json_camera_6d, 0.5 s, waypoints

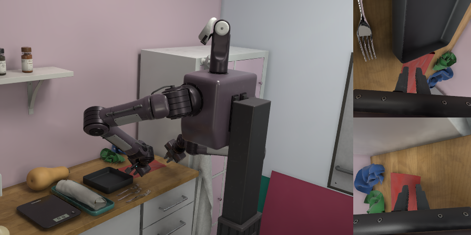R -48 219 2039, -43 51 74, 58 79 -21, 14. L -205 259 1870, -34 46 82, -61 -77 18, 14. Base. Camera 1708, 6 -96 -27
{"right": {"position": [-0.048, 0.219, 2.039], "rotation": [0.692, -0.341, 0.636, 0.580, 0.788, -0.209], "gripper": 0.014}, "left": {"position": [-0.205, 0.259, 1.870], "rotation": [-0.715, 0.436, -0.546, -0.610, -0.771, 0.183], "gripper": 0.014}, "base": [0.000, 0.000, 0.000]}

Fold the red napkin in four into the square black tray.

{"right": {"position": [-0.052, 0.215, 2.035], "rotation": [0.654, -0.380, 0.654, 0.630, 0.752, -0.194], "gripper": 0.017}, "left": {"position": [-0.206, 0.251, 1.861], "rotation": [-0.692, 0.465, -0.552, -0.638, -0.751, 0.167], "gripper": 0.014}, "base": [0.000, 0.000, 0.000]}
